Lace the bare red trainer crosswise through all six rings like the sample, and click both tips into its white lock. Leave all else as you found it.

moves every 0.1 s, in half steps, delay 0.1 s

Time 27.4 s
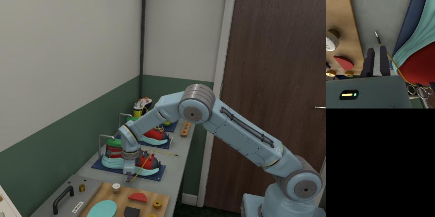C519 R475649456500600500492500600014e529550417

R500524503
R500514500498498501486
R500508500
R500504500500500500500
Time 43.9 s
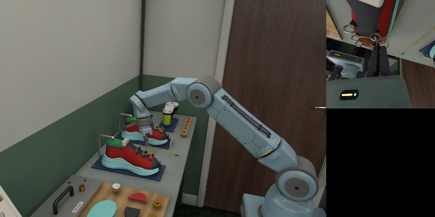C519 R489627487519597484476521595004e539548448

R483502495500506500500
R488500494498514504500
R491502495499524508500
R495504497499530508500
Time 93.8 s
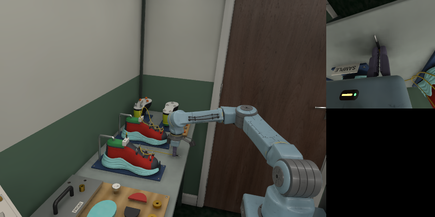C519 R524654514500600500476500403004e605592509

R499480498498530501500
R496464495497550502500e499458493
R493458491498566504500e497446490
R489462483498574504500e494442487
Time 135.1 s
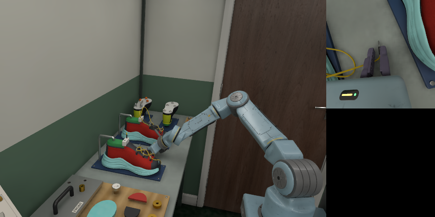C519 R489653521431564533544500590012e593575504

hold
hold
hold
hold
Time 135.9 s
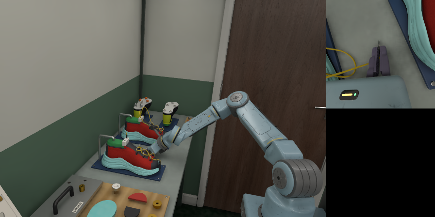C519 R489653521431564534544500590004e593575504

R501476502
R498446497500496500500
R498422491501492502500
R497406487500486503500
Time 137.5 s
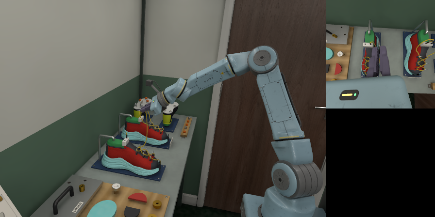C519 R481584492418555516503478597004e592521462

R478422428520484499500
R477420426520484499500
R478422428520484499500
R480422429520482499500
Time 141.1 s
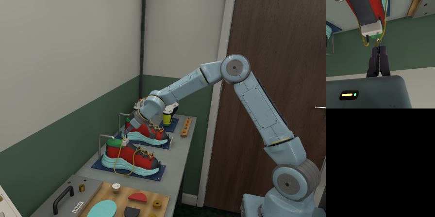C519 R466609479438577514478500402004e567529458

hold
hold
hold
hold
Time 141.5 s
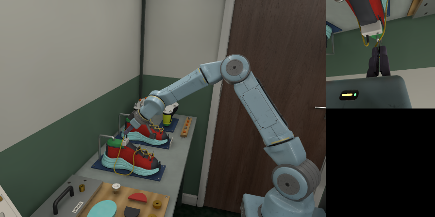C519 R466609479438577514478500402004e567529458

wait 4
R500502500
R500508500
R500512500
R502512499
R502510499502500499500
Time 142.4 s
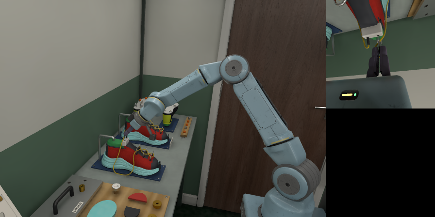C519 R466611479438577514478500402004e566529458

R500510500
R499510498
R500510500
R500510500
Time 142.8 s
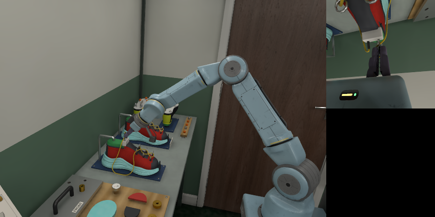C519 R466613479438577514478500402004e565530457

R500512500
R500512500
R500514500
R500516500
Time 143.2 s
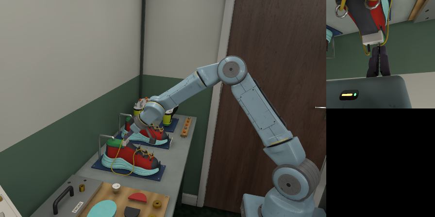C519 R466615479438577515478501402004e564530457

R500516500
R500518500
R500522500
R500522500
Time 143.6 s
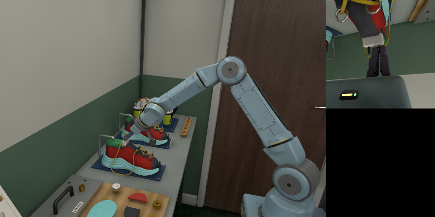C519 R466617479437577515478501402004e563531456

hold
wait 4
R500506500
R500500500
R500498500
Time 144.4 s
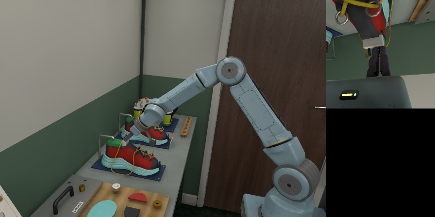C519 R466617479438577515478501402004e563531456

hold
hold
R502500499
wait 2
R500500500499500498510
R500500500499500498506
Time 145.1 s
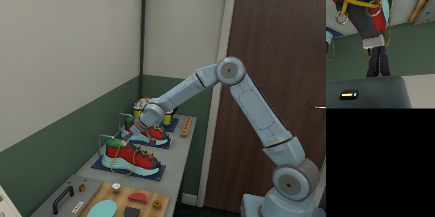C519 R466617479438577514478501402004e563531457

R500500500500500500500
hold
R504496499
R510488497
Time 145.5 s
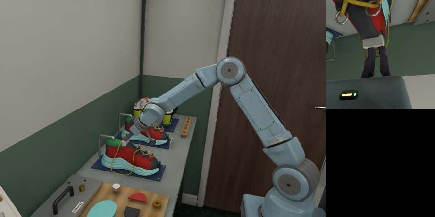C519 R466617479438578514478500402012e563531457

R522474495500500500518
R533460494
R547446498e562466502
R558436500500500503500
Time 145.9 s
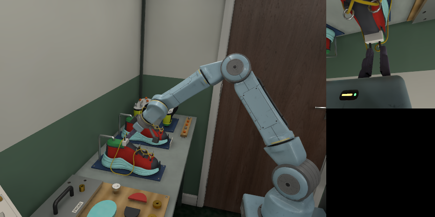C519 R470612478438578514478500403022e569527456

R568434499501500507530
R575438492504498515500
R575448489506498521500
R568456487505500522500
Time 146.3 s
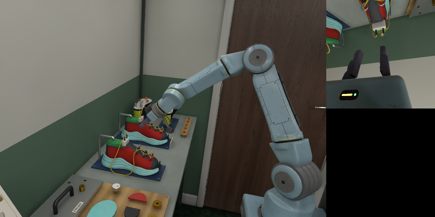C519 R485598477434573515478500402049e586518453

R554468488503500520500
R537480491501500514500
R518490496501500507500
R504496499
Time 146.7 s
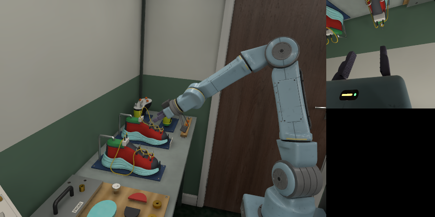C519 R497590475424563518478500403060e600511447

hold
hold
hold
hold
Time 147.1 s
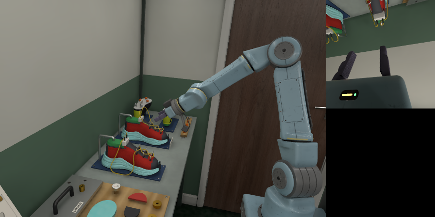C519 R498590475423562518478500403060e601511446

hold
hold
hold
hold
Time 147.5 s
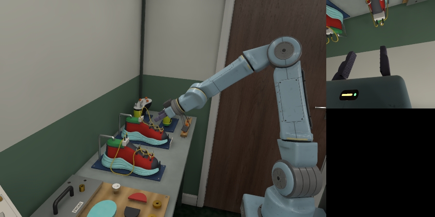C519 R498590475423562518478500403060e601511447

hold
hold
hold
hold
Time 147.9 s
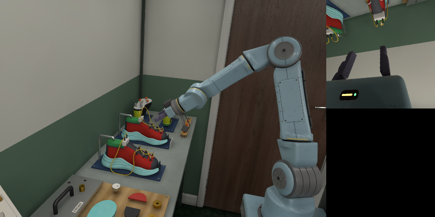C519 R498590475423562518478500403060e601511447

done
